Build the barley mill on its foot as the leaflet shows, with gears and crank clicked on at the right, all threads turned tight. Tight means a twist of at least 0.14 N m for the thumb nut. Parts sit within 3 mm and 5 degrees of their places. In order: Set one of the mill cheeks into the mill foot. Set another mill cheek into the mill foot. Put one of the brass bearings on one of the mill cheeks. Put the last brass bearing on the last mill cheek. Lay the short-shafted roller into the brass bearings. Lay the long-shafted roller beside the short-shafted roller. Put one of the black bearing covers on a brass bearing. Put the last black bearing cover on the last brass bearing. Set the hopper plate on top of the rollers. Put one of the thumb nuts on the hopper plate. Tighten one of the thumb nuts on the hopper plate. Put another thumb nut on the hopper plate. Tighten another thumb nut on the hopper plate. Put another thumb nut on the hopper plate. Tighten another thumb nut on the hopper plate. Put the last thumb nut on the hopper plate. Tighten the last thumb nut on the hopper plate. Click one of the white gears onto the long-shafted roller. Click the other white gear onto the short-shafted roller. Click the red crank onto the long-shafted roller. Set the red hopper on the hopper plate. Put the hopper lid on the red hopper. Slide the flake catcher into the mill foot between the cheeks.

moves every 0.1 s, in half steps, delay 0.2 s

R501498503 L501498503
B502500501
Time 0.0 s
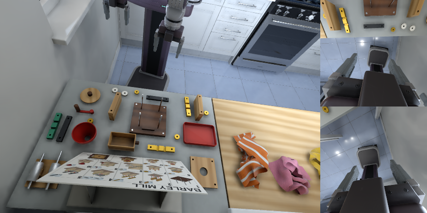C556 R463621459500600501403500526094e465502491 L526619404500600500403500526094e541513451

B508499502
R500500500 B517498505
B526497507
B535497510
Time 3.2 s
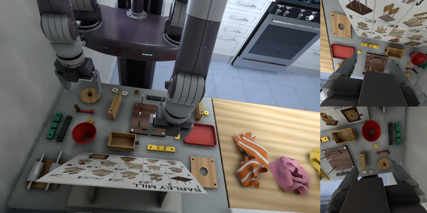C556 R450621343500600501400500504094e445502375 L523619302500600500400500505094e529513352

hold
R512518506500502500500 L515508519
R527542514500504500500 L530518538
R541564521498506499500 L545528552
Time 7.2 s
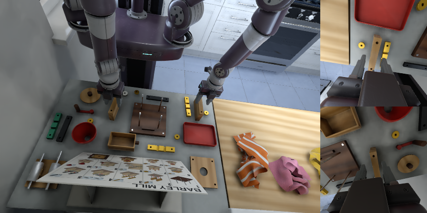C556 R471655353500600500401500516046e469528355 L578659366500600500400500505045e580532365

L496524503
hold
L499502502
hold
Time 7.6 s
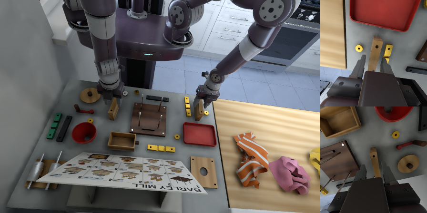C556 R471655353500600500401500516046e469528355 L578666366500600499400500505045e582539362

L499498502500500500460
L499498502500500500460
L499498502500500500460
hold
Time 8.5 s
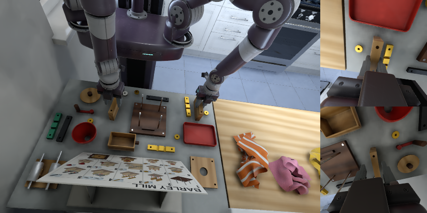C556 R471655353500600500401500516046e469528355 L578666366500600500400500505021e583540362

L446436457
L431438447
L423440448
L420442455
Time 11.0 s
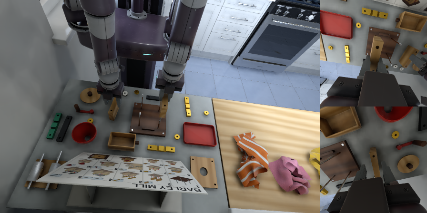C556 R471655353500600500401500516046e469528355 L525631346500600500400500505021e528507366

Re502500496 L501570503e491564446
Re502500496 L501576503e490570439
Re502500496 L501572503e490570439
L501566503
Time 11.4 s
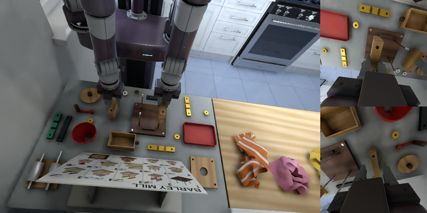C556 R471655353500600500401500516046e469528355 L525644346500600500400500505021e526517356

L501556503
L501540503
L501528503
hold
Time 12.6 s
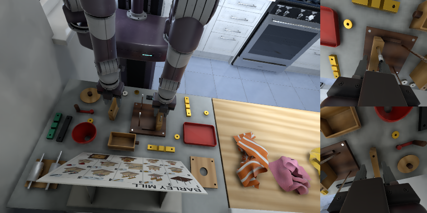C556 R471655353500600500401500516046e469528354 L525662346500600500400500505036e524535343

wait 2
R497516505 L499498502
R494534508502500501500
R495542506
R496540504
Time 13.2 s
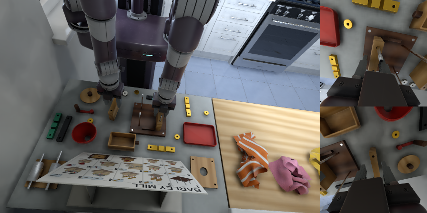C556 R470658354500600500401500516046e470529354 L525662346500600499400500505036e524535343

R498534504
R498526504
hold
R499504502
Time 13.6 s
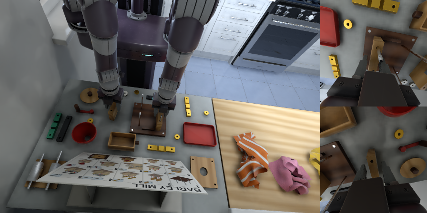C556 R470666354499600501401499516046e471538350 L525662346500600500400500505036e524535343

hold
R499498502500500500460
R499498502500500500460
R499498502500500500466
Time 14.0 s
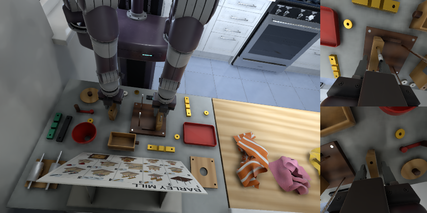C556 R470667354499600501401499516046e472540349 L525662346500600500400500505036e524535343

hold
hold
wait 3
R501478503e490478520 L499478502e501500498
R502454501e490476520 L502456501e506456523
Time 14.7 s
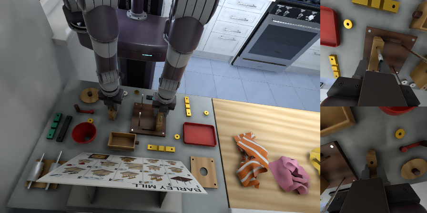C556 R470667354499600501401499516021e472540349 L525662346500600500400500505036e524535343

R508426497500498500500e485428537 L516436499
R517410497500496500500 L535438498500498500510
R531406491500494500500 L560476492500496500500
R546412485500492500500 L578520492
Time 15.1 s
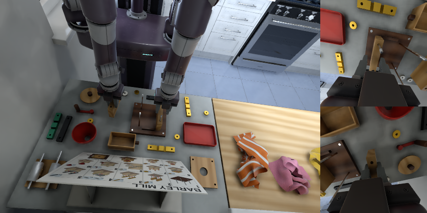C556 R471656354500600501401499515021e470531354 L527653345500600499400500505036e526527347

R561422477500492500500 L586544503501496498500
R573430476500494500500 L585546518
R580438475500494500500 L581542539499496497500
R580444475501494498500 L574536558499496497500
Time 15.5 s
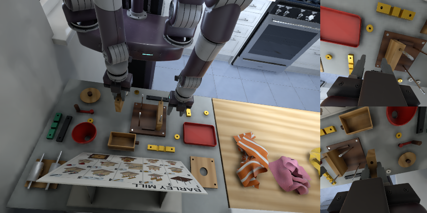C556 R481639350499600501401499510021e469516365 L543657345499600500400499502046e541528347

R574456477501494498500 L564530573499496497500
R565468479 L554524579499496497500
R540490487500496500500 L543516575
R519508494 L533510568501496498500
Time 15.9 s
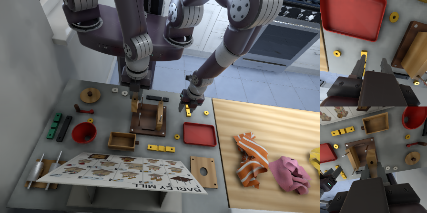C556 R497628345499600501400499506021e472511371 L558664357499600499400499500046e560537349

R504510500 L520506553
L511504535
L503502520
L500500509
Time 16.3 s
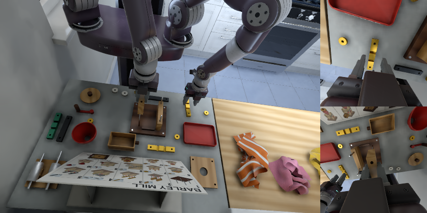C556 R502629343499600501400499505021e476513370 L565666370499600499400499498046e574541358

hold
hold
hold
R497510501
R496522503498500499500
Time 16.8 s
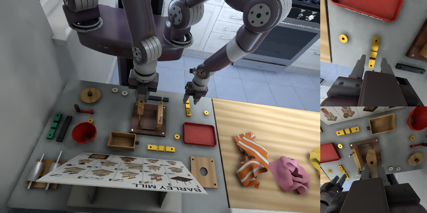C556 R502629343499600501400499505021e476513370 L565667371500600499400500498046e576542359

R496532503
R497538501
R497556501
R496570503
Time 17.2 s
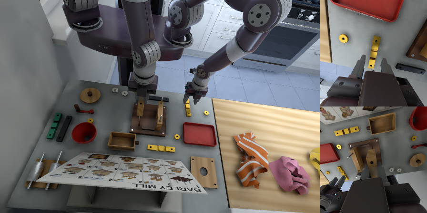C556 R501634344499600500400499505021e477516368 L565667371500600499400500498046e576542359

R496578503
R496578503
R496572503
R496562503
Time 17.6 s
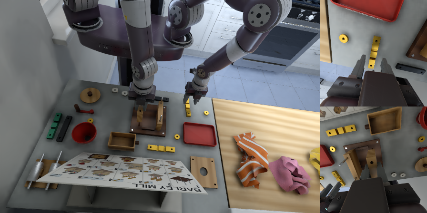C556 R501648344499600500400499505021e482526363 L565667371500600499400500498046e576542359

R496546503
R496530503
R496514503
hold
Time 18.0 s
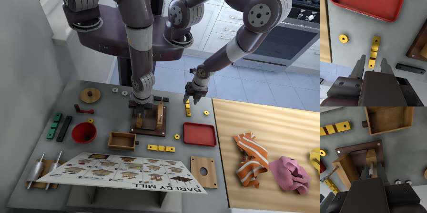C556 R501661344500600500400500505021e486537358 L565667371500600499400500498046e576542359

hold
hold
R496504503500500500515
hold
hold
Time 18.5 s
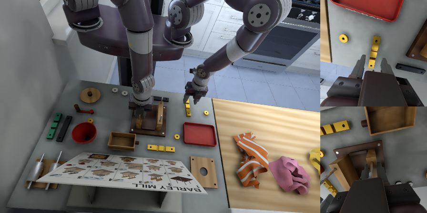C556 R501663344499600500400499505021e487538358 L565667371500600499400500498046e576542359

hold
hold
hold
hold
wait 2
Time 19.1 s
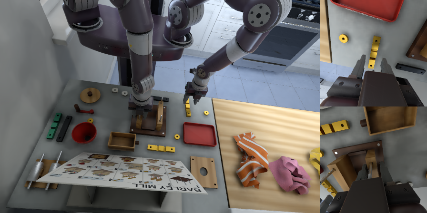C556 R501663344499600500400499505036e487539358 L565667371500600500400500498046e576542359

hold
L500516500
L500534500
L500542500
L500540500
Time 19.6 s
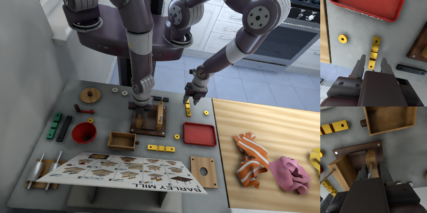C556 R501663344499600500400499505036e487539358 L565669371500600500400500498046e577543359

L497532501
L497524501
L499512502
hold
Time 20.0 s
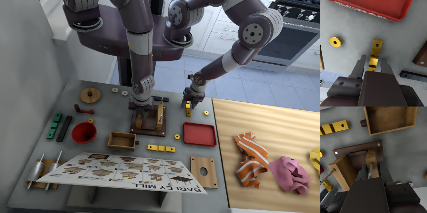C556 R501663344499600500400499505036e487539358 L565677371500600500400500498046e578552357

hold
L497498501500500500460
L497498501500500500460
L499498502498500499463
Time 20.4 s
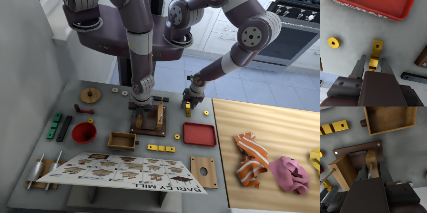C556 R501663344499600500400499505036e487539358 L565678371500600500400500498046e579554357

hold
hold
hold
R499474502 L498476499
R497446501500504500500 L496454491500502500500
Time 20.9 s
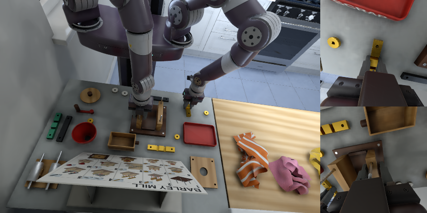C556 R501663344499600500400499505036e487539358 L565678371500600499400500498021e579554357

R488422496500516500500 L488440467
R475412487500530500540 L477434439500502500500
R457418474500536500540 L468434426
R438432462500538500540 L460438424499504502500
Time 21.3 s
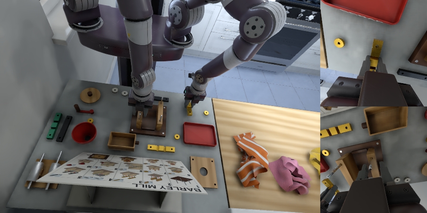C556 R501654343499600500400499510036e484531360 L565671368500600499400500498021e574546355

R426452456500540500516 L448440434
R418468449501540503500 L437438443498504499500
R410482448501540503500 L426438460500504500500
R405494448499538502500e465498485 L420438473499504502500e418444508
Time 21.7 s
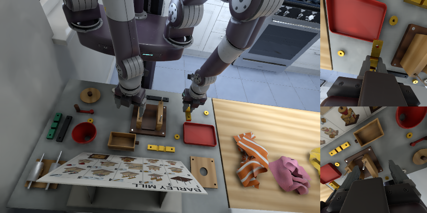C556 R490640336500600500407500536086e472519361 L557658352500600500400500500021e557531350

R403504448499538502500e468504488 L415440486499504502500e422446508
R401512448500540500500e466510487 L412444496499504502500e421450514
R397522446500540500500e463516485 L418454503500504500500e428460522
R397528446500540500500e463522484 L428464506e439472518
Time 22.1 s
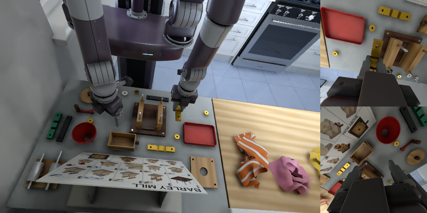C556 R471638325499600500420499560086e459519356 L540645346500600499400501503021e539519352

R401532448498538499500 L452486507
R403536448500538500500 L474504503
R406538446499538502500 L491508500
R409536445498540504500
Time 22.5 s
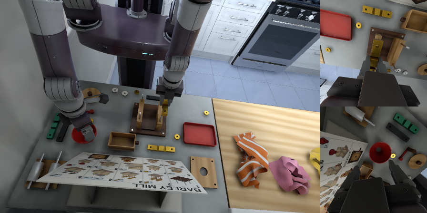C556 R451643313500600501440499580086e446526349 L526639347501600499400501505021e526513354

R412538444497540501500 L500496500500502500500
R414538443497540501500
R416538440499538502500 L498498504500500500500
R421538440499538502500
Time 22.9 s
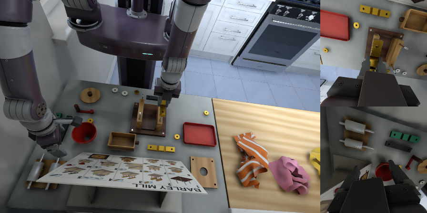C556 R433651301500600501465499594086e435537341 L524640346500600499400500505021e525514355

R429534446497536501500 L501498503
R438532450496532503500
R455522461498522504500
R470516476499514502500
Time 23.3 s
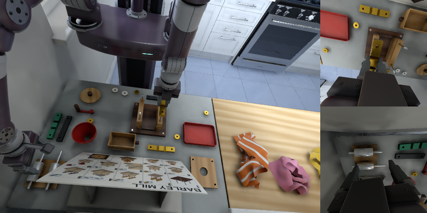C556 R417659289501600502492498600086e425551336 L524640346500600499400500505021e525514355

R486506488497508501500
hold
hold
hold
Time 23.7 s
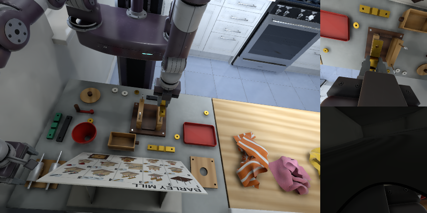C556 R410663282500600501504499600086e421560334 L524640346500600499400501505021e525514355

hold
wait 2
R504498502 L504498502
hold
hold
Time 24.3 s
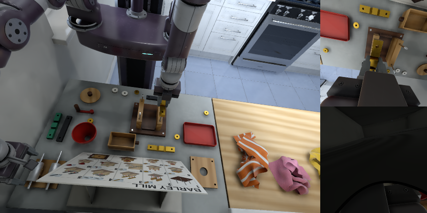C556 R410663282500600501504499600086e422560334 L524640346500600499400500505021e525514355

hold
L501508503
L501520503501500503500
L501532503
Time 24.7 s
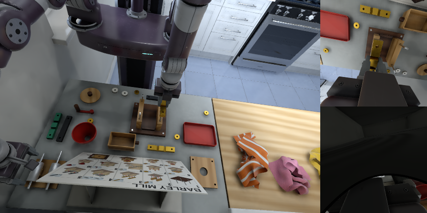C556 R410663282500600501504499600086e422560334 L525641346500600499400500505021e526514354

L503538504
L501544503
L503548504
L504540502
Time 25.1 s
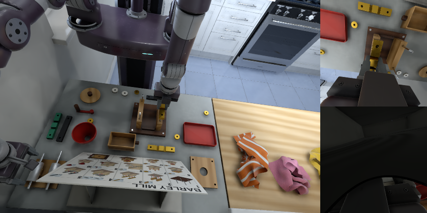C556 R410663282500600501504499600086e422560334 L525647346499600500400499505022e527521357

L503526504
L503510504
L503502504
hold
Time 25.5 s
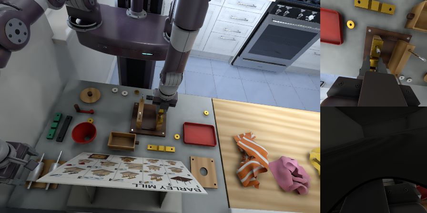C556 R410663282500600501504499600086e422560334 L525656346499600500400499505021e527530357

hold
L503502504500500500514
hold
hold
hold
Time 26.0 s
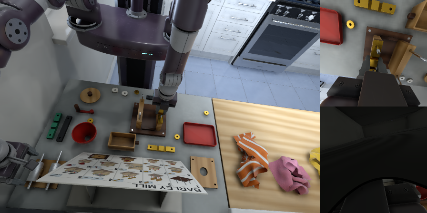C556 R410663282500600501504499600086e422560334 L525656346499600500400499505035e527530357

hold
hold
L502480501
L502464501
L499464502
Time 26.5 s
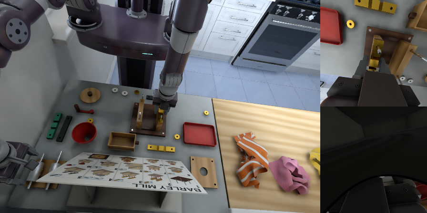C556 R410663282500600501504499600086e422560334 L525657346499600500400499505035e527531357

L499474502500506500500
L501486503500546500500
L502494501500588500500
L501498503500610500500
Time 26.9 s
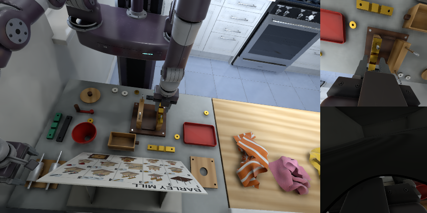C556 R410663282500600501504499600086e422560334 L525650346499600500400499507035e527524357

L499498502500612500500
L501500503500614500500
L504500500500608500500
L522498496499570502500
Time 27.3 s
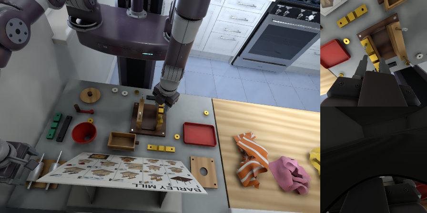C556 R410663282500600501504499600086e422560334 L525649346500600500429500570035e527523358

L545496491499532502510
L570498482500516500500
L585504469498514499500
L581516451498514499500
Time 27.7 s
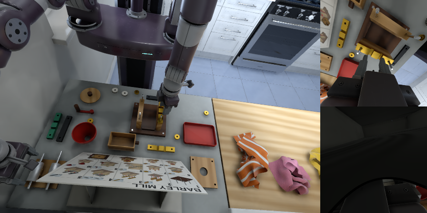C556 R410663282500600501504499600086e422560334 L529649345499600500476500597044e530523353

L562528435499514497500
L521540423499514497500
L483546418499512497500
L456546419498512499500
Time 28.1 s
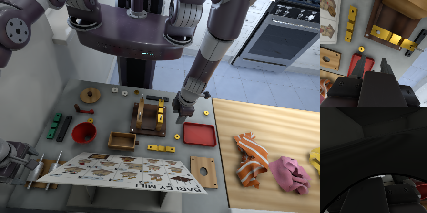C556 R410663282500600501504500600086e422560334 L545653336499600500488500599045e544527344

L445540423498514499500
L442532433498512499500
L446524443499510502500
L458514459500508504500
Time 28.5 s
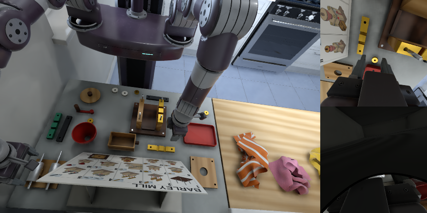C556 R410663282500600501504499600086e422560334 L538663320501600499499501600045e537537331

L472508477
L485502490
hold
L499498502500500500500
